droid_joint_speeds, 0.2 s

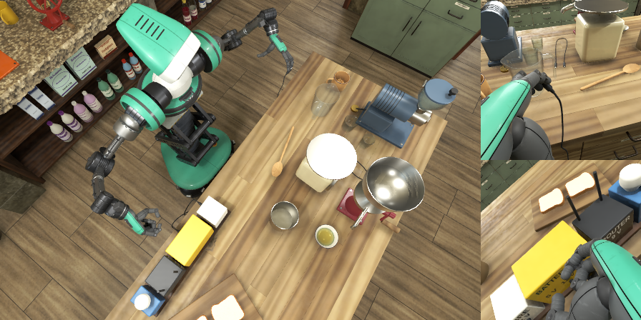R joints -15 60 64 106 89 -83 65, 421 -505 1108, 44 72 -53, 67 -66 -34, 10, tips 17 29 106, 17 65 108, 7 44 74, -10 40 66, -21 39 59. L joints -7 52 63 127 97 -96 31, 344 374 1103, 9 -56 -83, -100 -9 -4, 96, tips 15 36 106, 22 -130 107, 3 -131 108, -13 -131 104, -31 -125 83. Torso joints 233. Base. Camera 772 -479 2203, -22 30 -93, 80 60 1

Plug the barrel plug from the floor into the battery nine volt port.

[0.00, 0.00, 0.00, 0.00, 0.00, 0.00, 0.00, 0.89, 0.000, 0.000, 0.000, 0.000, 0.000, 0.000, 0.000, 0.000, 0.000, 0.000, 0.000, 0.000, 0.000, 0.000, 0.000, 0.28, 0.04, -0.50, 0.19, 0.01, 0.78, 0.26, 0.00, 0.000, 0.000, 0.000, 0.000, 0.005, 0.001, 0.000, 0.000, 0.000, 0.000, 0.000, 0.000, 0.000, 0.000, 0.000, 0.000, 0.000, 0.000, 0.00]
